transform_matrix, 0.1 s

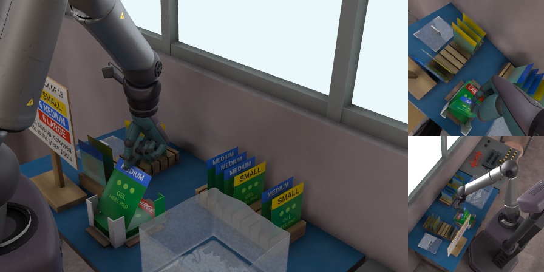R 359 166 137, -54 -12 -84, 77 33 -54, 0, tips 15 38 123, 16 54 124, 7 45 64, -10 42 57, -22 42 52. Base. Camera 51 -711 707, 43 77 -48, 87 -49 1
matrix: -0.344 0.771 -0.535 0.359 0.935 0.331 -0.123 0.166 0.082 -0.543 -0.836 0.137; gripper: 0.000; thumb: 0.015 0.038 0.123; index: 0.016 0.054 0.124; middle: 0.007 0.045 0.064; ring: -0.010 0.042 0.057; little: -0.022 0.042 0.052
base: 0.000 0.000 0.000

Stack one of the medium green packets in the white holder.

matrix: -0.303 0.789 -0.534 0.348 0.952 0.279 -0.128 0.165 0.048 -0.547 -0.836 0.135; thumb: 0.015 0.042 0.122; index: 0.017 0.050 0.123; ring: -0.011 0.043 0.057; little: -0.021 0.042 0.052
